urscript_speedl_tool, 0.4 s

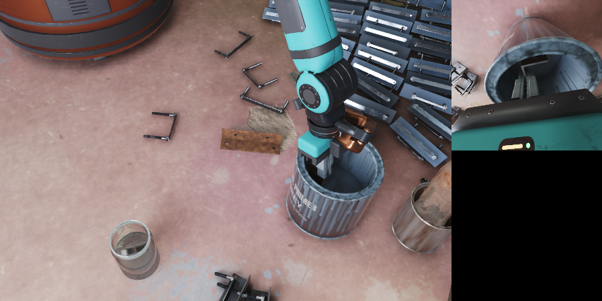R 208 718 476, 15 97 -17, 75 0 66, 3. Camera 872, 0 80 59, 100 0 0

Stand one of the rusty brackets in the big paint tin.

speedl(in_tool([0.002, 0.000, 0.004, 0.00, 0.01, 0.00]), a=5)
rq_move(206)
